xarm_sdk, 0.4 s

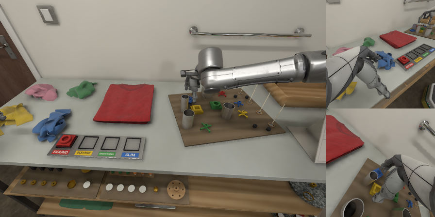R 676 -299 133, 2 0 -100, 98 -18 2, 85, tips 10 0 134, 26 102 135, 7 102 136, -11 43 71. L 640 490 147, -26 -43 -87, -85 53 0, 104, tips 9 10 133, 25 -112 135, 7 -113 135, -11 -113 131. Base. Head -15 40. Camera 138 -21 536, 74 -20 -64, -26 -97 0
right.set_servo_cartesian([675.7, -298.6, 132.5, 179.0, 0.1, 79.9])
right.set_gripper_position(700)
right.move_thumb(10.3, 0.0, 134.0)
right.move_index(26.0, 101.5, 135.4)
right.move_middle(7.0, 101.6, 135.6)
right.move_ring(-11.1, 43.4, 71.3)
left.set_servo_cartesian([639.7, 490.0, 146.8, -179.7, -30.0, -122.3])
left.set_gripper_position(850)
left.move_thumb(8.8, 9.9, 133.1)
left.move_index(24.9, -112.5, 134.8)
left.move_middle(6.5, -112.6, 135.3)
left.move_ring(-11.4, -113.2, 131.3)
base.move(0.0, 0.0, 0.0)
head.move(-14.9, 39.8)

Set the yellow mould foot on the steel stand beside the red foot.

right.set_servo_cartesian([679.6, -348.2, 78.2, 179.0, 0.1, 80.2])
right.move_thumb(10.0, 0.2, 134.0)
right.move_index(26.0, 101.7, 135.4)
right.move_middle(7.0, 101.8, 135.6)
right.move_ring(-11.1, 43.4, 71.4)
left.set_servo_cartesian([639.8, 489.9, 146.8, -179.8, -30.0, -122.2])
base.move(-0.1, -0.1, 0.0)
